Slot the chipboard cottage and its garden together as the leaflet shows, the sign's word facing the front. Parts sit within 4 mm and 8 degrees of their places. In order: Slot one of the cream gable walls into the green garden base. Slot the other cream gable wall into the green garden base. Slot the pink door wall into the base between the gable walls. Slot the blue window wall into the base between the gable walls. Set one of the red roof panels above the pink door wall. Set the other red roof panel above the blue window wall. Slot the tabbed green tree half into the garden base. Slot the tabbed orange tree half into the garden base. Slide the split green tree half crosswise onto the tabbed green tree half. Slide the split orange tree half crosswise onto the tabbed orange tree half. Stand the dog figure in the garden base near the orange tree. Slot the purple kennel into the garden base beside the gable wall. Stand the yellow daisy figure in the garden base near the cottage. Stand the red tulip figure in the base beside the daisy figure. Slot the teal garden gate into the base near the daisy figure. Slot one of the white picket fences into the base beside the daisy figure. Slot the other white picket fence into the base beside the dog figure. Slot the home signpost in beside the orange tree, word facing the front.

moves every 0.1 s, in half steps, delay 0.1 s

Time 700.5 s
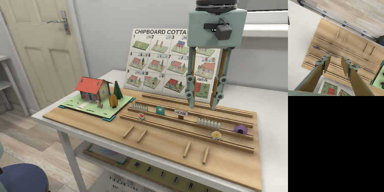C528 R541567363498600501402498521048e438430372

R596528463498532495500
R584528466498524495500
R559522475501514494500
R536516487
R516508494
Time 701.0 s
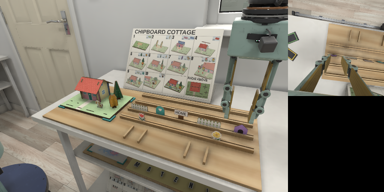C528 R563573354498600501411498545048e451458367

hold
hold
hold
hold
hold
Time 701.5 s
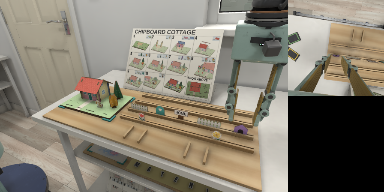C528 R565574353500600501411500545048e451459367

hold
R502510501
R502522501
R500536500
R500540500
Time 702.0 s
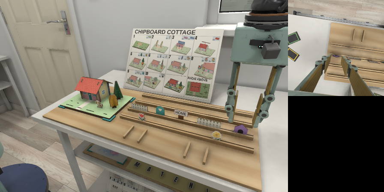C528 R565576353501600501411500545048e451460367

R500532500
R500522500498500499500
hold
R500502500
hold
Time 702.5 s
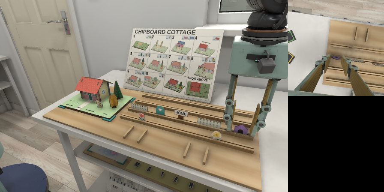C528 R565583353501600500411501545048e452463367

hold
hold
R500500500500500500460
R500500500500500500460
R500502500500500500460
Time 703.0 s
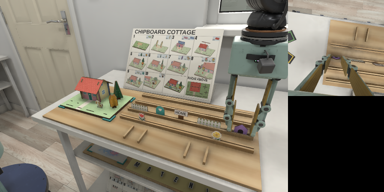C528 R565583353501600500411501545042e452463367

R500502500500500500465
hold
R500500500
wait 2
R500486500
R496470500
R476446505
R455434509
